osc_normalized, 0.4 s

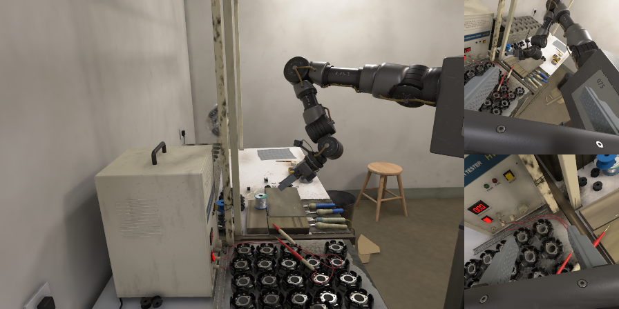R 309 -572 281, 46 -59 -66, -86 -49 -16, 67. L 425 38 720, -36 -87 -32, -93 30 23, 110. Camera 1141 85 734, -64 -71 -30, -73 68 -5

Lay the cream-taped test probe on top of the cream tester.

[-0.129, -0.011, -0.248, -0.044, -0.017, -0.367, -0.11, 0.000, -0.001, 0.000, 0.000, 0.000, -0.001, -1.00]
